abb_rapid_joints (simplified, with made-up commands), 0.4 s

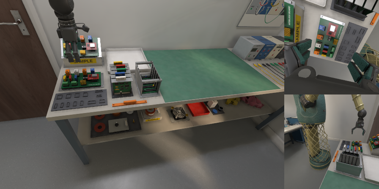R joints 126 -12 -5 98 23 -31 69, 767 -167 197, -1 0 -100, -99 -13 1, 112. Torso joints 807. Base. Camera 112 -412 580, 69 -13 -71, -9 -99 9
MoveAbsJ [126.2,-11.8,-5.3,97.9,23.0,-30.8,68.6], v10, fine, tool0;
g_MoveTo 111.8;
Set_torso [806.7];
Set_base [0.0,0.0,0.0];

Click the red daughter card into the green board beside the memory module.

Stop;
